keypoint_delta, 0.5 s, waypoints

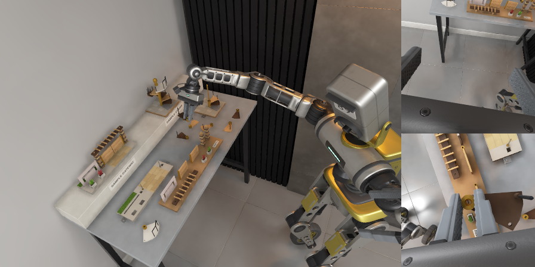R -164 842 976, -27 89 -36, -81 0 59, 16. L 321 643 342, -71 57 41, 54 6 84, 110. Base. Camera 1153, -9 70 71, 99 12 0

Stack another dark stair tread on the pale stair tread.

R498500500490501510515501491 L499500500500500500500500500 B424500512
